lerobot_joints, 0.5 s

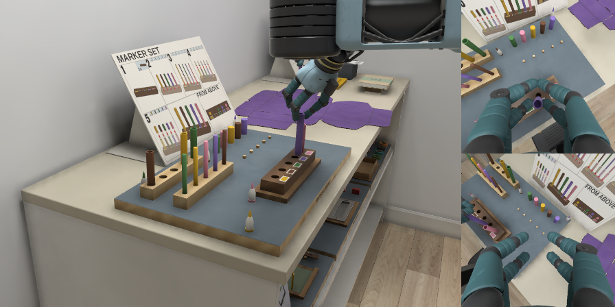R joints 55 70 -47 111 88 -71 80, 518 -253 248, 38 39 -84, 71 -71 0, 27, tips 19 -22 131, 19 22 131, -19 22 131, -19 -22 131. L joints 87 24 -97 117 -128 71 -19, 447 -42 176, 47 -27 -84, -50 -87 0, 0, tips 19 5 130, 19 -8 130, -19 -14 131, -19 14 131. Torso joints 729. Base. Camera 151 905 456, 41 -84 -37, -89 -45 3
{"right_j1.pos": 55.1, "right_j2.pos": 70.3, "right_j3.pos": -46.9, "right_j4.pos": 110.9, "right_j5.pos": 88.4, "right_j6.pos": -70.5, "right_j7.pos": 80.2, "right_grip.pos": 24, "right_thumb_x.pos": 18.6, "right_thumb_y.pos": -21.6, "right_thumb_z.pos": 130.9, "right_index_x.pos": 18.6, "right_index_y.pos": 21.8, "right_index_z.pos": 131.2, "right_middle_x.pos": -18.6, "right_middle_y.pos": 21.8, "right_middle_z.pos": 131.3, "right_ring_x.pos": -18.6, "right_ring_y.pos": -22.1, "right_ring_z.pos": 131.3, "left_j1.pos": 86.7, "left_j2.pos": 24.0, "left_j3.pos": -97.4, "left_j4.pos": 117.0, "left_j5.pos": -128.0, "left_j6.pos": 70.6, "left_j7.pos": -19.1, "left_grip.pos": 0, "left_thumb_x.pos": 18.6, "left_thumb_y.pos": 5.4, "left_thumb_z.pos": 130.4, "left_index_x.pos": 18.6, "left_index_y.pos": -7.7, "left_index_z.pos": 130.4, "left_middle_x.pos": -18.6, "left_middle_y.pos": -14.4, "left_middle_z.pos": 131.0, "left_ring_x.pos": -18.6, "left_ring_y.pos": 13.8, "left_ring_z.pos": 130.8, "t1.pos": 729.3, "forward.pos": 0.0, "left.pos": 0.0, "turn_left.pos": 0.0}

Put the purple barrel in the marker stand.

{"right_j1.pos": 55.2, "right_j2.pos": 70.2, "right_j3.pos": -47.0, "right_j4.pos": 111.0, "right_j5.pos": 88.3, "right_j6.pos": -70.6, "right_j7.pos": 80.2, "right_grip.pos": 24, "right_thumb_x.pos": 18.6, "right_thumb_y.pos": -21.6, "right_thumb_z.pos": 130.9, "right_index_x.pos": 18.6, "right_index_y.pos": 21.6, "right_index_z.pos": 131.4, "right_middle_x.pos": -18.6, "right_middle_y.pos": 21.6, "right_middle_z.pos": 131.4, "right_ring_x.pos": -18.6, "right_ring_y.pos": -22.4, "right_ring_z.pos": 131.4, "left_j1.pos": 85.4, "left_j2.pos": 22.8, "left_j3.pos": -98.3, "left_j4.pos": 114.3, "left_j5.pos": -129.4, "left_j6.pos": 68.9, "left_j7.pos": -19.8, "left_grip.pos": 0, "left_thumb_x.pos": 18.5, "left_thumb_y.pos": 2.9, "left_thumb_z.pos": 129.6, "left_index_x.pos": 18.6, "left_index_y.pos": -4.6, "left_index_z.pos": 129.3, "left_middle_x.pos": -18.6, "left_middle_y.pos": -9.8, "left_middle_z.pos": 129.8, "left_ring_x.pos": -18.6, "left_ring_y.pos": 9.0, "left_ring_z.pos": 129.4, "t1.pos": 729.3, "forward.pos": 0.0, "left.pos": 0.2, "turn_left.pos": 0.0}
